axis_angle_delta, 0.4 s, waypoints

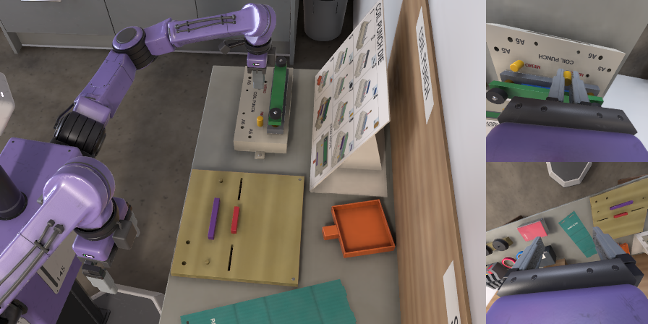R 346 -100 354, 0 1 -100, 1 100 1, 94. L 426 595 82, -1 -2 -100, -11 99 -2, 15. Base. Camera 677 -423 1148, -18 56 -81, 97 23 -6

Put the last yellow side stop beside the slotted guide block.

right position: 0.0 0.0 0.0; rotation: -0.83 0.13 0.54 0.9
left position: 0.7 5.4 -1.6; rotation: 0.94 -0.33 0.08 1.0; gripper: 0.0
base: 0.0 0.0 0.0
